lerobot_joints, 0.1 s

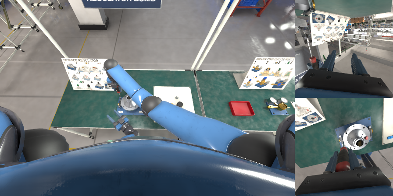R joints -44 46 52 5 -98 -128, 504 216 256, -6 5 -100, -12 -99 -5, 30. L joints -46 -20 83 -89 -96 105, 346 257 176, 65 76 3, -75 63 22, 49. Torso joints 845. Base. Camera 94 1 942, 45 1 -89, 2 -100 0
{"right_j1.pos": -43.9, "right_j2.pos": 45.8, "right_j3.pos": 51.7, "right_j4.pos": 4.5, "right_j5.pos": -97.6, "right_j6.pos": -128.4, "right_grip.pos": 32, "left_j1.pos": -46.5, "left_j2.pos": -19.9, "left_j3.pos": 82.7, "left_j4.pos": -88.8, "left_j5.pos": -96.3, "left_j6.pos": 104.6, "left_grip.pos": 52, "t1.pos": 845.0, "forward.pos": 0.0, "left.pos": 0.0, "turn_left.pos": 0.0}

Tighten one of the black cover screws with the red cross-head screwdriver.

{"right_j1.pos": -41.6, "right_j2.pos": 48.2, "right_j3.pos": 47.2, "right_j4.pos": 1.3, "right_j5.pos": -95.4, "right_j6.pos": -142.4, "right_grip.pos": 1, "left_j1.pos": -46.4, "left_j2.pos": -19.9, "left_j3.pos": 82.7, "left_j4.pos": -88.8, "left_j5.pos": -96.3, "left_j6.pos": 104.7, "left_grip.pos": 52, "t1.pos": 845.0, "forward.pos": 0.0, "left.pos": 0.0, "turn_left.pos": 0.0}
